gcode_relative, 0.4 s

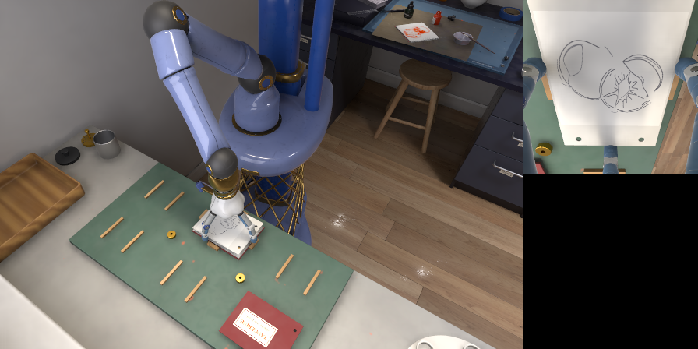R 414 49 45, 1 4 -100, -72 70 2, 136, tips 0 -77 147, 66 38 147, -65 38 147. Base. Camera 965 325 949, -63 -21 -75, -33 95 0

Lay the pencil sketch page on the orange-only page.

G91 G1 X0.1 Y0.1 Z-6.7 A-0.4 B-0.4 C0.0 S121.6
